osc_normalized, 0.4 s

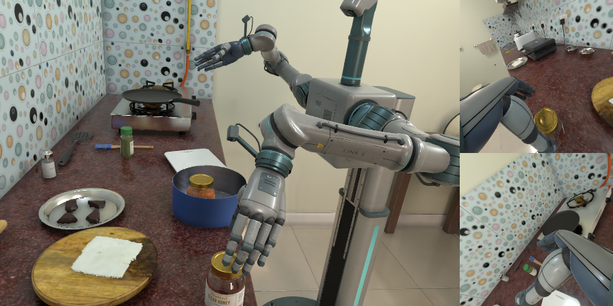R 483 -224 345, 82 44 -36, 38 -89 -24, 93, tips 15 -10 122, 21 103 119, 4 105 123, -13 105 119, -28 101 98. L 573 527 142, 33 -5 -94, -31 -95 -5, 93, tips 15 10 122, 21 -103 119, 4 -105 123, -13 -106 119, -28 -102 98. Camera 727 994 501, -26 -89 -37, -97 25 7

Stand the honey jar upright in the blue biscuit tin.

[0.000, 0.000, 0.000, 0.000, 0.000, 0.000, -1.00, 0.000, 0.000, 0.000, 0.000, 0.000, 0.000, 0.000, 0.000, 0.000, 0.000, 0.000, 0.000, 0.000, 0.000, 0.000, 0.046, 0.014, -0.303, 0.000, 0.000, 0.000, -0.47, 0.000, -0.107, 0.001, 0.000, 0.096, 0.023, 0.000, 0.114, 0.001, 0.001, 0.111, 0.003, 0.000, 0.083, 0.040]
